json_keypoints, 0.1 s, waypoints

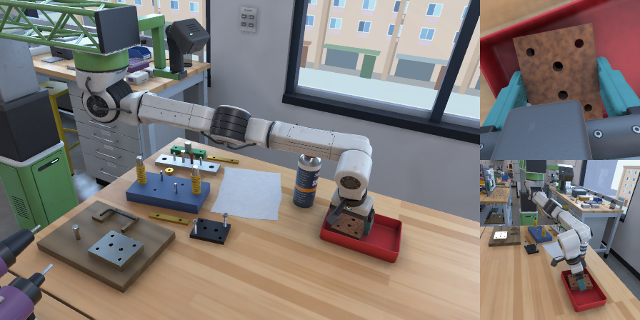R 1059 82 31, 13 34 -93, 98 -21 6, 80. Base. Camera 1034 -727 667, -31 80 -51, 92 39 4
{"arm": {"points": [1044.2, 41.1, 142.9, 1010.6, 92.3, 28.2, 1108.1, 71.4, 33.8]}, "base": [0.0, 0.0, 0.000]}

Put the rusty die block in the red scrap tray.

{"arm": {"points": [1043.5, 40.2, 131.7, 1015.0, 90.6, 17.3, 1102.9, 71.7, 22.5]}, "base": [-0.4, 0.0, 0.000]}
